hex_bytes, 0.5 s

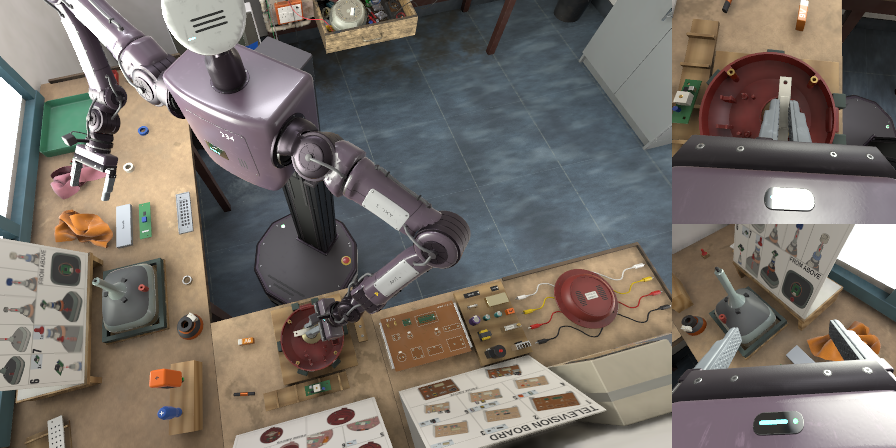R -765 951 565, -35 57 -74, -90 0 43, 110. L -119 1167 191, -62 77 -15, -25 0 97, 11. Base. Camera 1255, -3 91 42, 100 3 0

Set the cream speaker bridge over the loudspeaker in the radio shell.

7FF8028008008008000007957F788B800800800FFF800800800
